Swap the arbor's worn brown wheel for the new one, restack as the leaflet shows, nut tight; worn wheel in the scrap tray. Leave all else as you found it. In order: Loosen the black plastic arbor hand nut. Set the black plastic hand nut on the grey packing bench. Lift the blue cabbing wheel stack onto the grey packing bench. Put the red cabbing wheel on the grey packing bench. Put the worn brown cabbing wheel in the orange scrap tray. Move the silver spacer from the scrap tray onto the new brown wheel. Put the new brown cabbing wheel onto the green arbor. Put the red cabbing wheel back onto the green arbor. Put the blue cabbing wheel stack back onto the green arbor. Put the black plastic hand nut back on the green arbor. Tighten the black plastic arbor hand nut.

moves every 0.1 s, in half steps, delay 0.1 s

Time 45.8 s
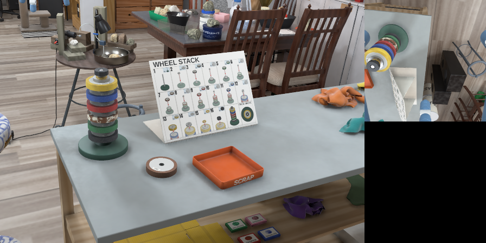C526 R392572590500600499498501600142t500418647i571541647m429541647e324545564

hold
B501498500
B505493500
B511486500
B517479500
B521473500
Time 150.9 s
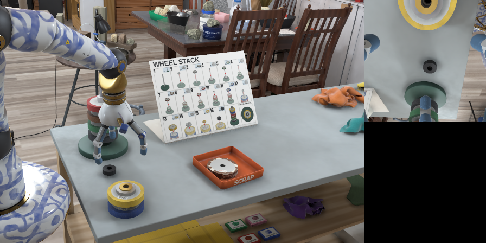C526 R467653497504600506402502518124t500430647i561535646m440535646e415555439

R531564435488516505500
R521558459491510504500
R509542478
R504520493497502501500
hold
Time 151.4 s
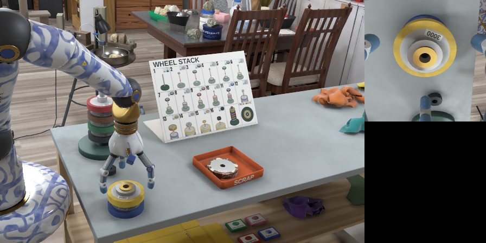C526 R472665486499600500403499526124t500430647i561535646m440535646e423558440

hold
hold
R498518499
R498538499
R500546500
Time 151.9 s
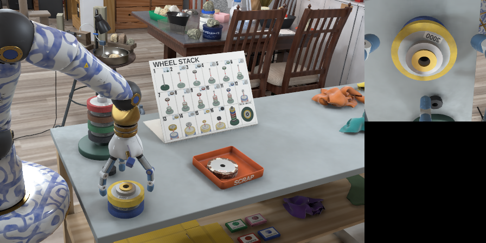C526 R472671486499600500403499526124t500430647i561535646m440535646e426559440

R503544499
R500544500
R498546499t500501500i497499500m503498500
R500542500t500506500i492496500m507495500
R500534500t500510500i489494500m511493500
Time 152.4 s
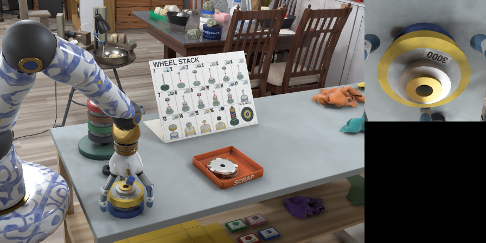C526 R472682486499600500403499526118t500432647i558533646m443533646e435563441

R500520500t500510500i489494500m511494500
R500506500t500508500i495497500m505497500
Rt500506500i495497500m505497500
Rt500506500i496498500
Rt500499500i494496500m506496500
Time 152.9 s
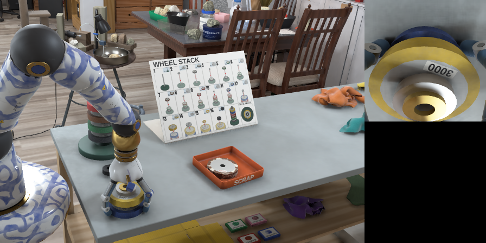C526 R472684486500600500403500526096t500443647i548528646m452528646e436564441

Rt500510500i480488498m520488498
Rt500522498i467481492m533481492
R501496498t500527497i463480490m537480490
R500476500t500525498i467482492m533482492
R500454500t500521499i471485494m529484494
R500446500t500518499i474486495m526486495
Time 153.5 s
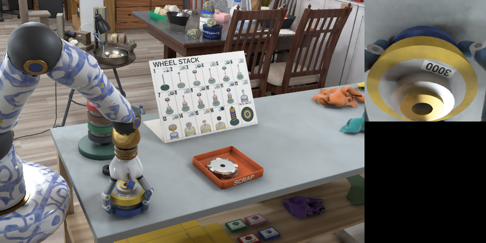C526 R472678486500600500403500526092t500443647i546526646m454526646e433562441

R500446500t500516499i476487496m524487496
R500466500t500515499i478488496m523488496
R500486500t500514500i479489497m522489497
Rm521489497
Ri480489497
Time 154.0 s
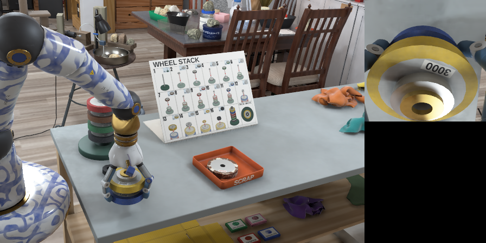C526 R472673486500600500403500526093t500442647i546526646m454526647e428559441

R498494504m520489497
R495472515
R488448532
R482432549
R478424561
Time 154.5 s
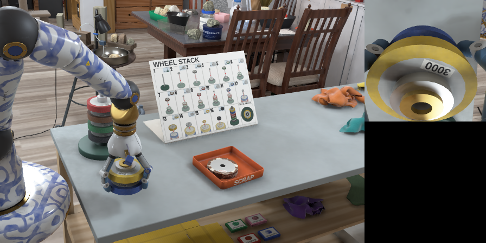C526 R470664493500600500403500526093t500442647i546525646m453525647e423556444

R475422566
R473420570
R474420572
R474422572
R474424572
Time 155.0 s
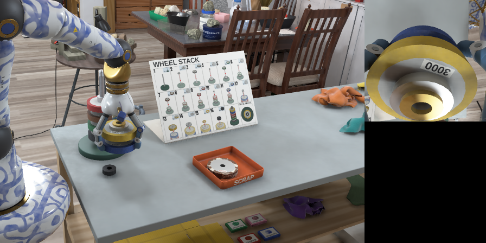C526 R463643511500600500403500526093t500442647i546525646m453525647e415551453

R474424572
R474424572
R473424574
R473426574
R473426574
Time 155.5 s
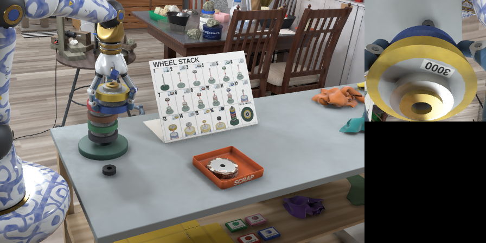C526 R456623532500600500404500526093t500442647i546525646m453525647e412548464

R472428573
R471430575
R472436578
R472446582
R470468586500498500500
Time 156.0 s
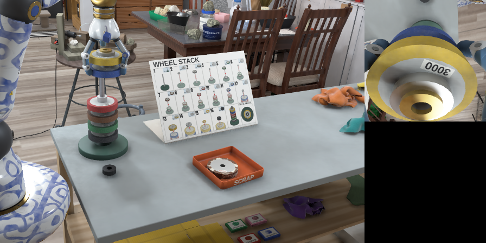C526 R448605553500600500404500527093t500442647i546525646m453525647e420551477

R468494585
R475518566
R484532541
R492522516i481488497m520488497
R496506503
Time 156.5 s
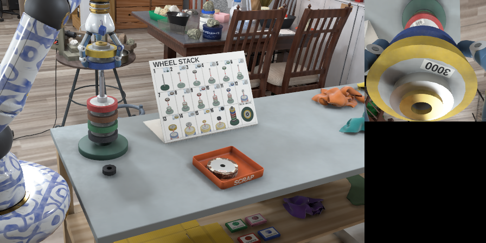C526 R443610568500600499403500526093t500442647i546525646m453525647e428556489

hold
hold
R498508499
R498520499
R501524498
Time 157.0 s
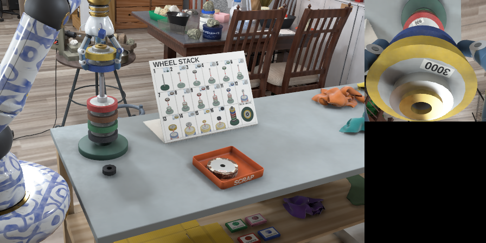C526 R443613568500600500403500526093t500442647i547525646m453525647e428556488

R501524498
R498524499
R498522499
R501512498
hold
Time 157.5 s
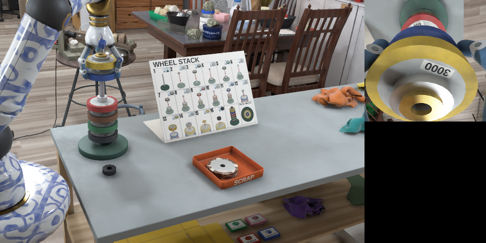C526 R443618568500600500403500526093t500442647i547525646m453525646e429556488

hold
R497504501
R496504503
R501504498i481490498m519488497
R505504496t500514500m518488498
R501504494
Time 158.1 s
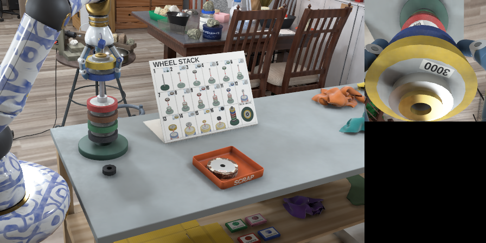C526 R443619567500600500403500526093t500442647i547525646m453525647e429556488

R496498498
R499494502t500515499i482488497m521488497
R504494506
R503496504
R498498499t500516499i479488497
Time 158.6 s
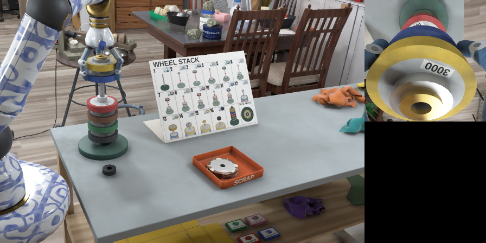C526 R443620568500600500403500526093t500442647i547524647m454525647e429556488

hold
hold
hold
R499510497
R499524497i480489497m519487496
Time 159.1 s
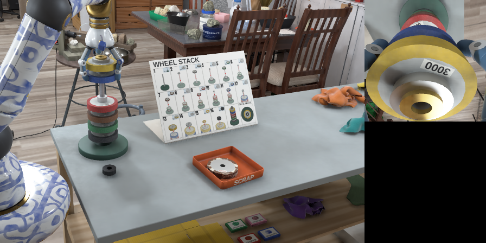C526 R443622568500600500403500526093t500442647i547524647m454525647e429556488

R500528500
R500526500
R498526499e512506499
R500526500
R500528500
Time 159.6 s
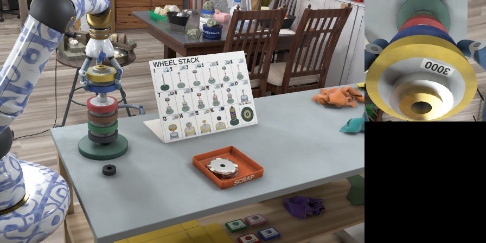C526 R443630568500600500403500526093t500441647i546525647m453524647e432557488

R498526499
R498522499
R500516500
R500506500t500515499i481489497m518488497
hold
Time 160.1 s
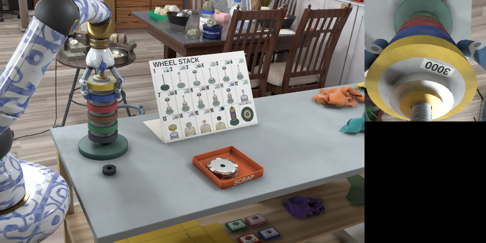C526 R443636568500600500403500526093t500441647i547525647m453524647e433558489

hold
R500500500t500511500i486492498m514491498
Rt500504500i495497500m505497500
Rt500499500i501500500m499500500
Rt500499500i501501500m499501500
Rt500498500i501501500m498501500
R500496500t500498500i502501500m498501500
R500470500t500495500i506504500m494504500
R499442497t500491500i510507500m490507500
R498424495t500491500i511508500m489508500
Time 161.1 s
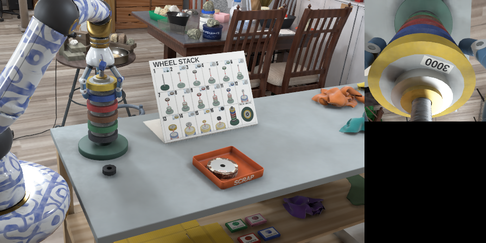C526 R443631568500600500403500526105t500436647i552528647m448528647e431557488

R498418486500496500500t500506501i495500500m504500500
R493428456500490500500t500519500i490496500m510496500
R487446424500484500500m510495500
R488476418499484502500t500510499i491495500m509495500
R493500427497488501500t500501500i490494500m510494500
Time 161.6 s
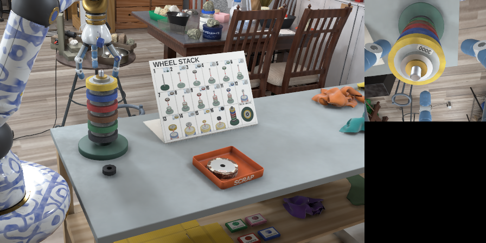C526 R441614556501600501402500518094t500448647i549528647m451528647e417549476

R496514433497490501500t500499500i490494500m510494500e440482458
R502536427497488501500t500503500i490494500m510494500e487496442
R509560421497488501500t500507500i496497500m504497500e528510427
R516580434499486502500t500511500i495497500m505497500e535514441
R519592454500484500500t500505500i498499500e526512471
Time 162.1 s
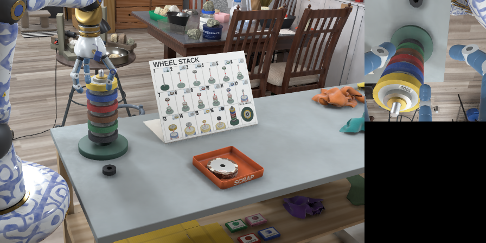C526 R442626535500600501400500505070t500455647i536521647m464521647e415549460

R523600469498484499500t500508498i486492496m514492496
R527602478498482499500t500503500i498499500m502499500
R529602483500480500500t500507499i493496498m507496498
R531602489501478498500t500502501i505503502m495503502
R530604490501482498500m496502501
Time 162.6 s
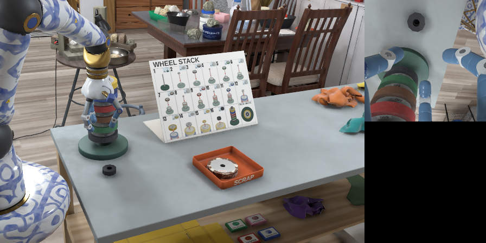C526 R448652529499600499401499489053t500462646i529516646m472516646e426553462

R527604491501486498500i504503501
R520588492501490498500
R514568494
R508540497502498496500
R503514499
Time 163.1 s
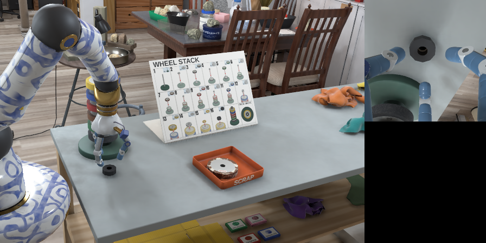C526 R454676527499600500402499478059t500462647i533519647m467519647e440561467

hold
hold
R502518501
R502536501t500503500i498498500m503499500
R504540502t500509500i493495500m508496500
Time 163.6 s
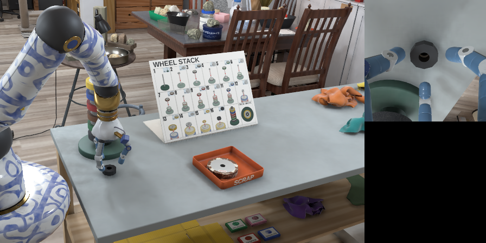C526 R454679527500600500402500478059t500462647i533519647m467519647e442562469

R502536501t500512500i490494500m511494500
R500520500t500504499i496498499m505497499
R500506500t500512496i485491494m515491494
Rt500520491i475486487m524486487
Rt500524489i471483483m529484483
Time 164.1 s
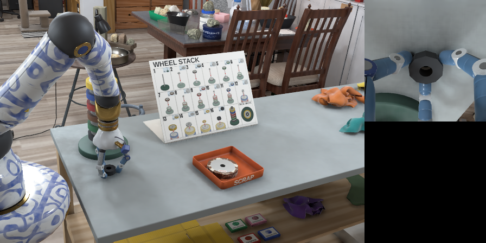C526 R455685528500600500402500478037t500473646i524513645m477512645e445564471

Rt500525489i470483483m529484483
Rm528485483
Rt500523489i471484483m527486484
R498496499t500522490i472484484m526486485
R498478499t500521490i473484485m525486486
R500456500
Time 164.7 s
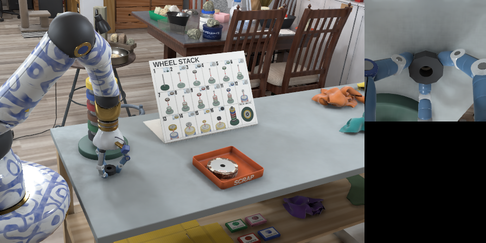C526 R454684528500600500402500478035t500475645i523513645m479512645e444563470

R500448500t500521491i474485486m525487487
R500454500
R500472500
Rt500519492m524487487
Ri475485487m523488487
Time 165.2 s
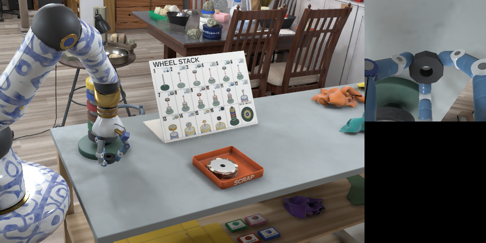C526 R454674528500600500402500478035t500475645i523514645m479512645e438559467

Rt500518492i476486488m522488488
R499496502t500517492i477486488
R499472506m521489489
R496444512500496500500t500517493
R494422520500494500500
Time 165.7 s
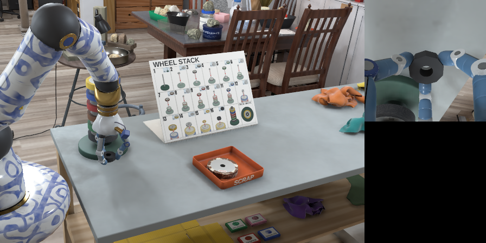C526 R454667529500600500403500477035t500475645i524513646m479512645e435558465

R491410527499490502500
R492404529499480502500
R491404531500470500500
R490404533500470500500i477487489m520489490
R490404533499472502500
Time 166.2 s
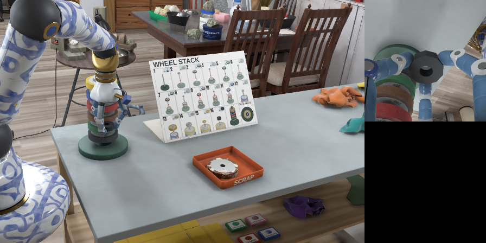C526 R452642537501600500409501459035t500475646i524513646m479512645e428554463

R489404535499474502500
R490404537499476502500
R488404541499478502500
R489408544500478500500
R487416552500480500500
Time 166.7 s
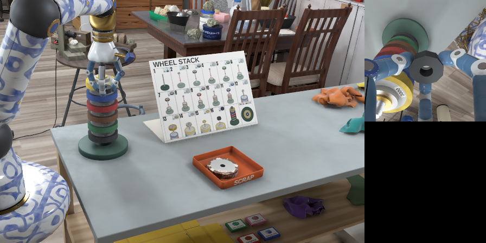C526 R449618546500600500419500442035t500475646i524514646m479512645e429554469

R483426563500482500500t500516493i478487489m519490490
R482452574500482500500
R482478579500482500500
R486508562500484500500
R491528540500488500500
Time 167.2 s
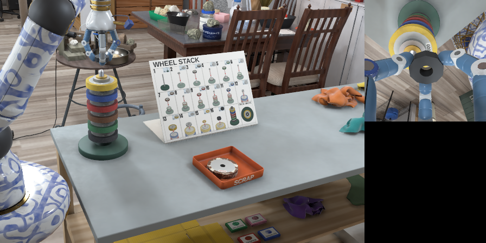C526 R445605564500600499430499429035t500475646i524513646m479513645e434559487

R495522518
R499508506
hold
hold
R498510499
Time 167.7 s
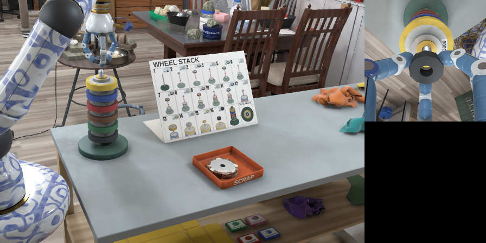C526 R444609568500600499432499426035t500475646i524513646m479513645e435560489

R496522498
R499526497
R501524498
hold
R500504500i477488488
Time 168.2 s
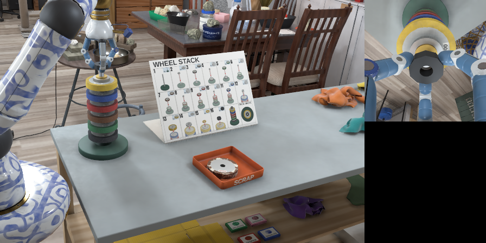C526 R444615568500600499432499426035t500475646i524513646m479513645e436560488

hold
hold
R500506500
R500514500500506500500
R502510501500546500500
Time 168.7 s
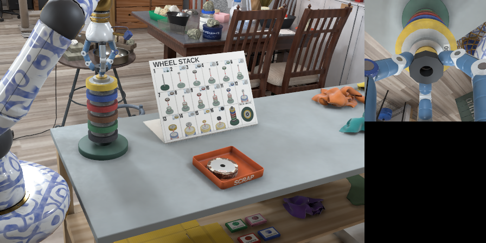C526 R444617568500600499428499431035t500475645i524514646m479513645e436560488

R502504501500588500500
R502502501500608500500e470484502
R502500501500612500500t501516493i476487488m520489490
R502500501500610500500
R502502501500610500500
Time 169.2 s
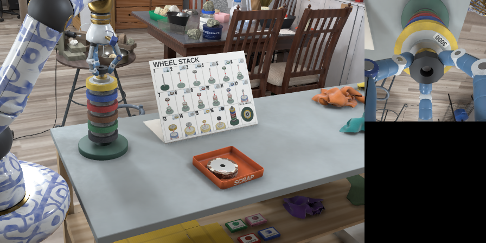C526 R444617568500600500401500514035t500475645i524514646m479513645e428556488

R502502501500610500500
R500502500500612500500
R500502500499612502500
R500502500499610502500
R500502500500610500500
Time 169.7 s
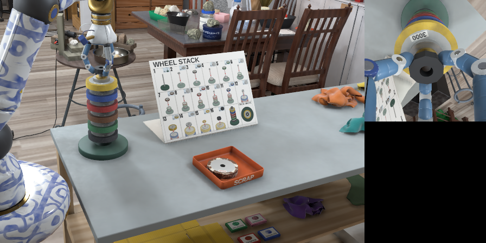C526 R445617567499600500462500593035t500475645i524513646m479512645e420553490

R500502500500610500500
R500502500500610500500
R498502499498610499500
R497502501499610502500
R499502502499610502500
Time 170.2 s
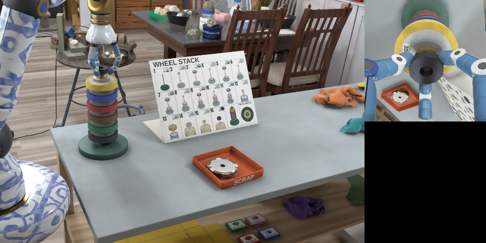C526 R444617567500600500561500579035t500475645i524513646m479512645e415551491

R497502501500610500500
R496502503500612500500
R498502504500612500500
R498502504500610500500
R498502504500610500500
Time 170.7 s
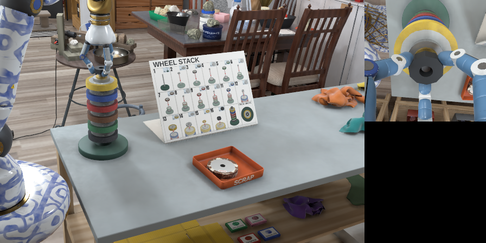C526 R444617567500600500599500486035t500475645i523514646m478512645e412551492

R498502504499610502500
R498502504499610502500
R500502504499610502500
R500502504500610500500
R500502504498608499500
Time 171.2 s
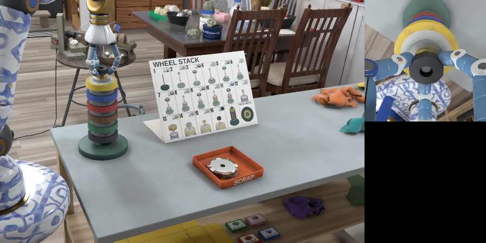C526 R443617567500600500538500408035t500475645i523514645m478512645e410550493

R500502504499588502500t501516493m521491490
R500502504499564502500
R501502503500554500500
R501502503500550500500t501513494i480489490m517491492
R501502503500532500500t500506498i491495497m507496497
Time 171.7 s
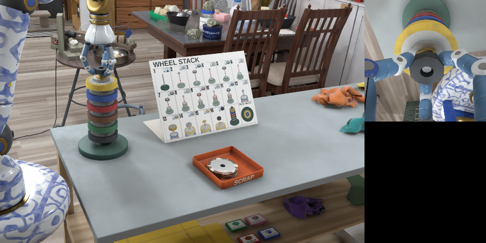C526 R443617567500600500474500403035t500476645i524514646m479513645e409550494

R501502503500512500500t500499500i499500500m499500500
Ri501500500m499500500
Rt500498500i501500500m499500500
Rt500497500i501500500m498500500
R500500500t500495500i503501500m496502500
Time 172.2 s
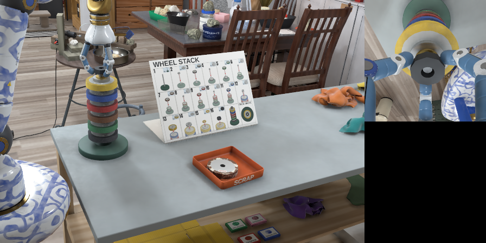C526 R444617568500600500469500405041t500473645i526516646m476514646e408550494

Rt500493500i505502500m494503500
Rt500494501
R500500500500496500500t500497501i502501501
R500500500500462500500t500493501i505503501m494503501
R501498498500420500500t500492500i506503500m493504500
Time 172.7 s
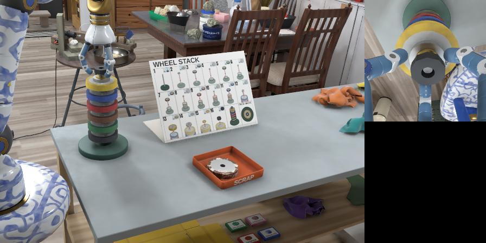C526 R444617568500600500480500402055t500465646i531518647m470518646e408550494

R501498498500396500500t500493500i505503500
R501500498501390498500t500502500i497499500m502499500
R501500498501390498500t500506499i493496499m507496499
R501498498500390500500t500501500i499499500m500500501
R502498501502390501500t500503500i498499500m502499500
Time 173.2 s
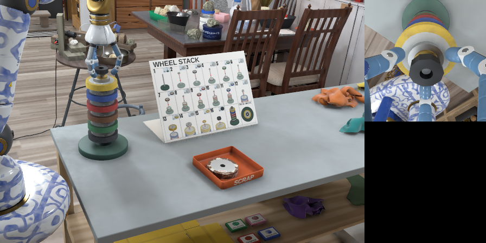C526 R444617567501600500573499432056t500463646i531518646m469518646e410551493

R502500501502390501500t500509498i489493497m511494497
R501500498500388500500t500500501i499500500m501499500
R501500498500388500500t500499501i501501501m499500501
R500500500500390500500i505503501
R500500500500390500500
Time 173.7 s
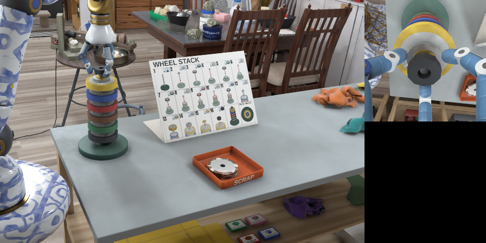C526 R444617567500600500596500529053t500465647i530517647m470517647e412551493

R500498500500390500500
R500498500502390501500
R500500500502390501500
R500500500501390498500
R500500500501390498500
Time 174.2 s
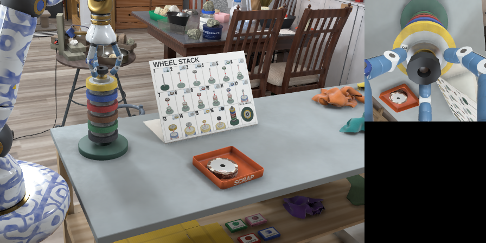C526 R444617567500600500523500597054t500465647i531518646m470517647e414551492

R500498500500390500500
R500498500500390500500
R500500500500390500500t500502500i499500501m502499500
R499500497500388500500t500506500i494497501m505497500
R499500497500388500500i491495500
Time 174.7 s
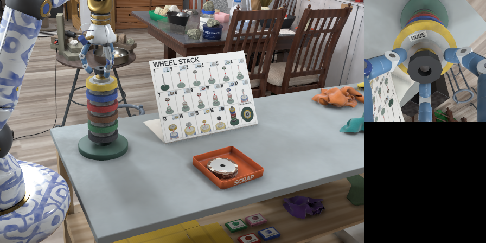C526 R444617567500600500427500568051t500467647i529517647m472516647e418552491

R500500500500390500500t500506500i495497500m505497500
R500500500502390501500t500506500i495497500m505497500
R500498500503390499500t500506498i494496497m507496497
R500498500501394498500t500511496i485490493m514492494
R500500500500428500500t500513494i482487490m517491491
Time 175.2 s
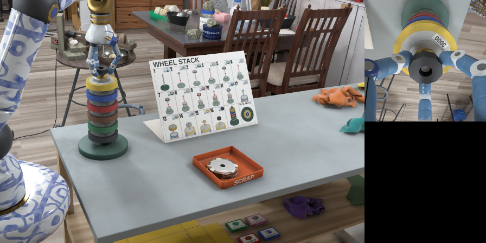C526 R444617567500600500404500472037t500473647i523515647m478512646e423553489

Rt500512495i484488492m515492493
R502498501500532500500
R502498501500582500500i484488492
R500498500500606500500t500512495m514491493
R500498500500612500500
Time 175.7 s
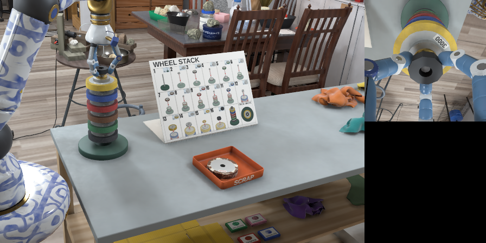C526 R444617567500600500400500509036t500474646i523514646m479513646e420553490

R500498500500612500500i482488491
R500498500498612499500t500513495m514490493
R500498500499612502500i481488491m515490493
R500498500500610500500t500514494
R500498500500610500500
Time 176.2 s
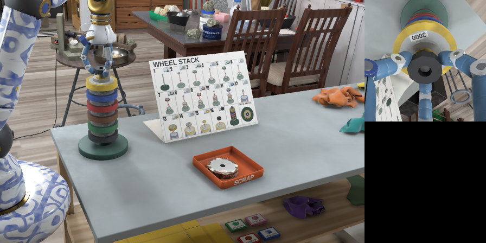C526 R444617567500600500458500591036t500473646i523513646m479512646e416552491

R498498499499610502500
R498498499499610502500
R498498499500612500500
R497498501500612500500
R497498501500610500500
